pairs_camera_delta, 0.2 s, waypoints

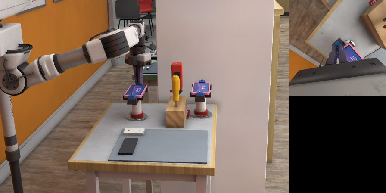R -26 -68 1955, 4 95 31, 78 17 -61, 8. Base. Camera 665, -3 -95 -30

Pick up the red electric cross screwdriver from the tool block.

position x=+1 y=+0 z=-1 rotation rx=+0.0 ry=+0.1 rz=-0.2 grip=+14 | base forward=+0 left=+0 turn_left=+0.0
